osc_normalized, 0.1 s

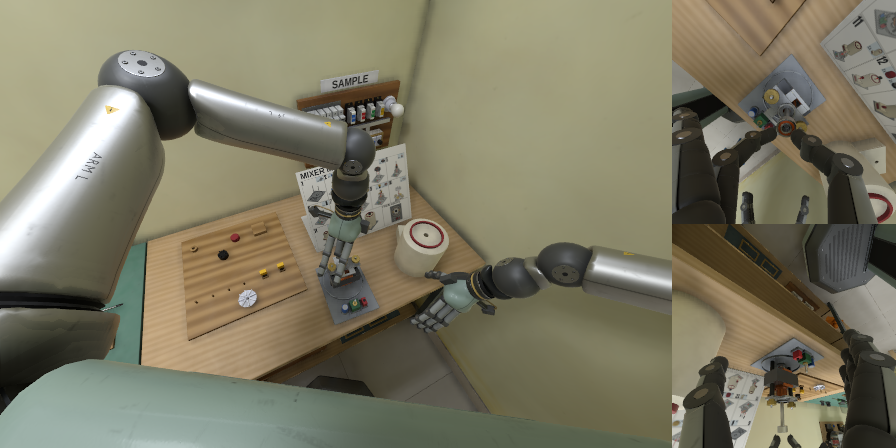R 400 -207 947, 11 46 -88, -97 25 1, 126, tips 0 -76 145, 23 74 147, 0 74 147, -23 74 146. L 481 24 1028, -4 2 -100, 95 -31 -5, 15, tips 0 17 144, 23 -98 133, 0 -16 147, -23 -103 129. Base. Head 7 51. Camera 131 7 1571, 62 7 -78, 11 -99 0

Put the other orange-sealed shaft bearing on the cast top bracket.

[0.000, 0.000, 0.000, 0.000, 0.000, 0.000, -1.00, 0.000, 0.000, 0.000, 0.000, 0.000, 0.000, 0.000, 0.000, 0.000, 0.000, 0.000, 0.000, 0.003, 0.000, -0.015, 0.000, 0.000, 0.000, 0.76, 0.000, 0.000, 0.000, 0.000, 0.000, 0.000, 0.000, 0.000, 0.000, 0.000, 0.000, 0.000, 0.000, 0.000, 0.000, 0.000, 0.000]
